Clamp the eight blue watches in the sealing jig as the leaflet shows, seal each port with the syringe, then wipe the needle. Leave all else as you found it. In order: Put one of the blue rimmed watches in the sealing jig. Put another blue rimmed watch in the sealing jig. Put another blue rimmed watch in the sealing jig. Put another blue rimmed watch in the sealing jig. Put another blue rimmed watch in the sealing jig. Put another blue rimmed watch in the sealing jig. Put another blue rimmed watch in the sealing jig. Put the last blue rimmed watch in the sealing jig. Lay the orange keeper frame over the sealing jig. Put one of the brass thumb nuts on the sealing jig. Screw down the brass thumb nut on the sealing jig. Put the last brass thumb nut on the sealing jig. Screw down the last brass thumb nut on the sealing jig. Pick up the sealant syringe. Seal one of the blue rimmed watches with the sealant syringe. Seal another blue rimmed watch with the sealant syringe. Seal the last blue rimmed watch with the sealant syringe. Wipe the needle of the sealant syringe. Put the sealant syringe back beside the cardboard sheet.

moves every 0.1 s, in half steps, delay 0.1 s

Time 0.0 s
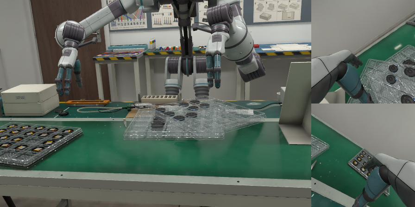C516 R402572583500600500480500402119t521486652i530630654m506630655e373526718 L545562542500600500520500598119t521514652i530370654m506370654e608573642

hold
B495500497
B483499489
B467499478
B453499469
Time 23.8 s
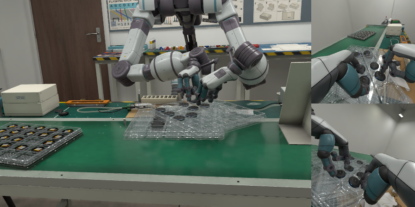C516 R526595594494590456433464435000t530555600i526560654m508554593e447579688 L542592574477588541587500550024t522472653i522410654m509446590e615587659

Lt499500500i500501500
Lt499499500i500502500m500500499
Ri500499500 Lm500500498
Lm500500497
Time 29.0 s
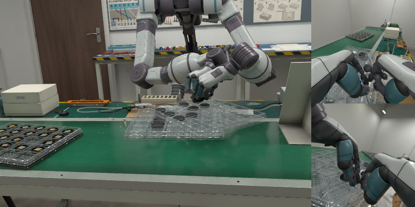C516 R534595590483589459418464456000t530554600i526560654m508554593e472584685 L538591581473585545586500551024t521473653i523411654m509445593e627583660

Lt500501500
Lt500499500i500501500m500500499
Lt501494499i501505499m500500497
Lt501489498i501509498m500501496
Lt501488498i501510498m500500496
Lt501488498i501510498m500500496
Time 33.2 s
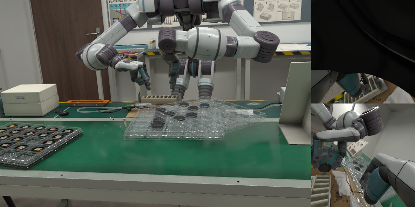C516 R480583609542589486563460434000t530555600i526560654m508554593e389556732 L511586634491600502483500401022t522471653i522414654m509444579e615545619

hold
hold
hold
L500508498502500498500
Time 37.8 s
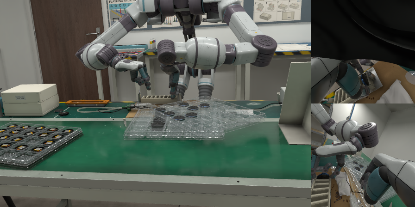C516 R480583609542589486563460434000t530555600i526560654m508554593e389556732 L511597633495600504484503401029t521477653i522408654m509446593e614549621

L502450498502496500500e503472485
L504438481503482495500e514458481
L510438459504462491500e525460485
R502500500500502500500 L516450438505438485500t500498500i500502500e540470496
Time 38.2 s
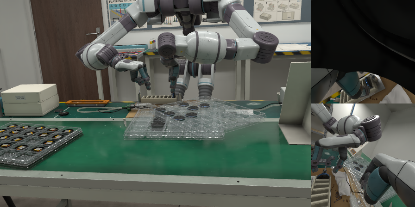C516 R480583609542589486563459434000t530555600i526560654m508554593e389556732 L512588632496600504489504401029t521476653i522408654m509446593e615544619

R505498497500506500500 L518462421508424482500t500500501i500499500e549474502
R513494493502520500500 L519470416508420482500t500499500i500501500
R524494489502536500500 L518474421507424482500t500495499i500505499m500500498
R532488485502544498500 L518476429505430485500t500499500i500501500m500499500
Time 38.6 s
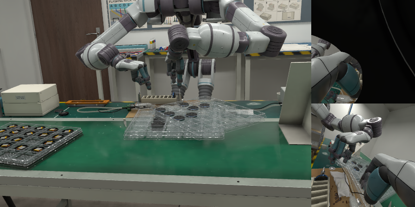C516 R481582608542590484559460430000t530555600i526560654m508554593e389556733 L515579617505599509538507408029t521476653i522408654m509446593e623538618

R536486484499548496500e550566512 L516484438506440489500t500497500i500501500
R536486484500550498500e589606514 L515490446506448491500t500502501i500498501
R533488483500550498500e608616508 L514494448507452493500t500501500
R536486478500556498500 L515496446507450494500
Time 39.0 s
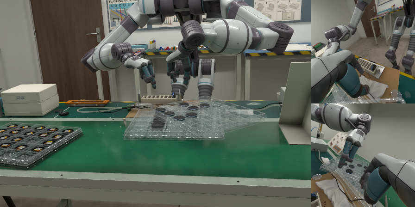C516 R488580604536589472533460414000t530555600i526560654m508554593e398568735 L519575604510598518575505434025t522473653i522410654m509445593e631535620

R542488475502562500500e632600477 L518506437511442496500
R550490473502568500500e623574454 L520512430514436497500
R558498465502574500500e611548426 L524518428516432499500
R567510460502578500500e610530400 L525522423516428499500
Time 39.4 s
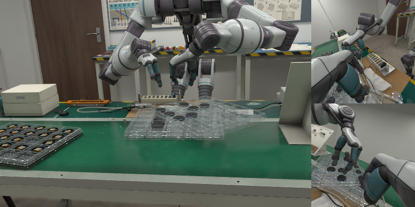C516 R497577598522589460488462408000t530555600i526560654m508554593e428589726 L522576590503595530597505475027t521475653i522409655m509445593e640534624

R575522456502578500500e610512379 L526526419518422498500
R577532456502576500500e608492371 L528528417520418500500e549494529
R564538462502564500500e595488395 L527534425516426501500
R542540477500542502500e571494440 L521538443510444500500
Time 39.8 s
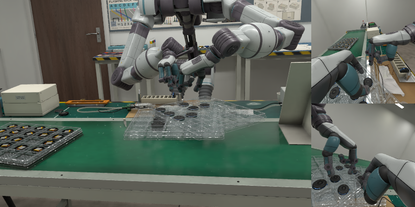C516 R509582590504589455447464423000t530555600i526560654m508554593e444590708 L526580576488591540597503524027t521475653i522409655m509445593e646533628

R520536490502520502500 L510542469506466501500
R505520497 L501532487502484500500
R500508500500502500500 L500524498
R500504500
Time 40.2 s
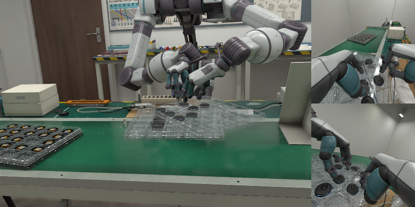C516 R514588586495590456433464435000t530555600i526560654m508554593e454590701 L528587568476588541587500550027t521475653i522409655m509445593e650534631

hold
hold
L500500500
R500506500 L500504500
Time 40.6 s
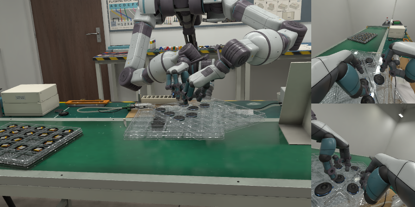C516 R514589586495590456433464435000t530555600i526560654m508554593e454590701 L528588568477588541587500550027t521475653i522409655m509445593e650535631

R501516496 L502510500
R501522494 L502514500
R501520496 L502516500
R502516500 L502514500
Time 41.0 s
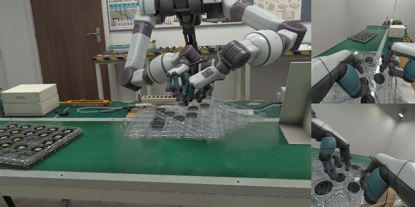C516 R514591586495590456433464435000t530555600i526560654m508554593e455591702 L529590568477588541587500550027t521475653i522409655m509445593e650536631

R504510499 L500512500
R508504498 L500508500
R510500498
R508500498e502496491
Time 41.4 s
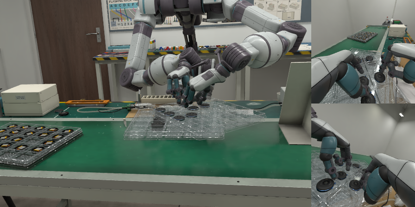C516 R515593585495590456433464435000t530555600i526560654m508554593e456591702 L529592568476588541587500550027t522475653i522409655m509445593e649536632

R504500497
R498502498
R494502501 Li499501499
R492502502
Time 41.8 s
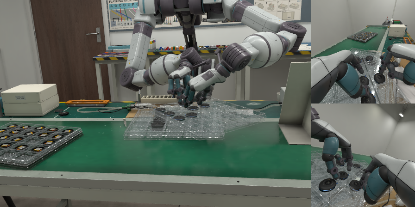C516 R516594585495590456433464435000t530555600i526560654m508554593e456591701 L529592568476588541587500550027t522475653i522409655m509445593e649536632

R496504499 Lt499500500
R498506500
R500504502
R501502504 Lt500498500i500501500
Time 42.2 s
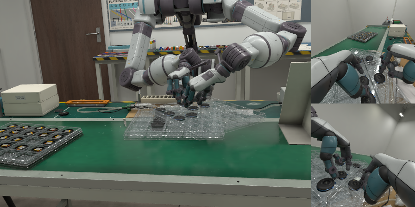C516 R515594585495590456433464435000t530555600i526560654m508554593e455591702 L529592568477588541587500550027t522475653i522410654m509445593e649536632

R501502504 Lt500494500i500504500m500501497
R500500502 Lt500492499i501507499m500501496
R500496500 Li501506499
R500490500 Lt499497499i500504499m500500496
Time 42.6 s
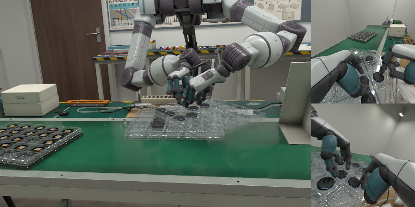C516 R515594586495590456433464435000t530555600i526560654m508554593e455591703 L529592568477588541587500550023t522472653i522410654m509446590e649536632

R500484500 Lt499498500i500502500m500500496
R500486500 Lt499499500i500501500m500500496
Lt499500500
Lt499501500i500499500m500500501
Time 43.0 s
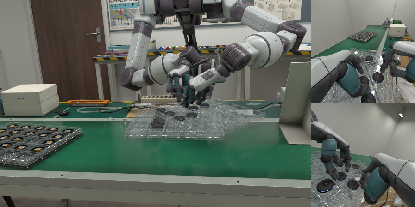C516 R515592586495589456433464435000t530555600i526560654m508554593e455591702 L529592568477588541587500550023t522472653i522410654m509446585e649536632

Lm500500503
hold
R500502498 Lt499501500i500501500m500500503
R500506498 L500506502
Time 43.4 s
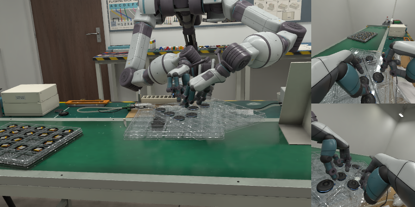C516 R515592586495590456433464435000t530555600i526560654m508554593e455591702 L529592568477588541587500550024t522472653i522410654m509446587e649536632

R500510498 Lt499502500m500500502
R500512500 Lm500500502
R500512500 Li500500501
R498508500
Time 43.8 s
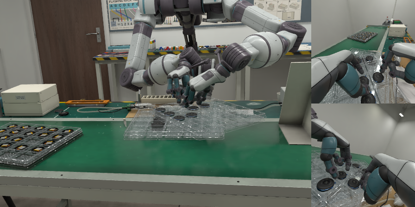C516 R515594586495590456433464435000t530555600i526560654m508554593e455591703 L529592568476588541587500550024t522472653i522410654m509446590e649536632

R498506500
R498506500 L500508502500500500500i500500499
Re493498497
hold
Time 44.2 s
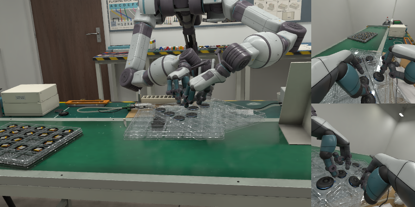C516 R515595587495590456433464435000t530555600i526560654m508554593e455592704 L529592568476588540587501550024t522473653i522411655m509446591e650537632

R500502498 Lt499499500i500501500
Lt499498500i500502500
Lt499497500i500503500m500500499
Lm500500498
